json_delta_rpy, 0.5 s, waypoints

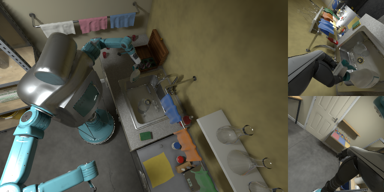R 291 -402 332, 0 0 -100, -82 -58 0, 96, tips 15 -12 123, 21 106 124, 4 106 125. L 270 468 292, 8 25 -97, -95 32 0, 18, tips 13 -29 124, 20 -61 125, 4 -62 125. Base. Camera 470 -226 1278, -3 42 -91, 91 39 15

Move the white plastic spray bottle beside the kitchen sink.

{"right": {"position": {"x": -0.2, "y": -0.5, "z": -0.1}}, "left": {"position": {"x": 49.8, "y": -62.0, "z": 2.7}, "rotation": {"roll": -0.4, "pitch": -0.2, "yaw": -20.4}, "grip": 0.02, "thumb": {"thumb_x": 3.6, "thumb_y": -36.5, "thumb_z": -16.2}, "index": {"index_x": -0.4, "index_y": 24.3, "index_z": -10.8}, "middle": {"middle_x": 0.6, "middle_y": 13.8, "middle_z": -6.8}}, "base": {"forward": -0.1, "left": 0.1, "turn_left": 0.0}}
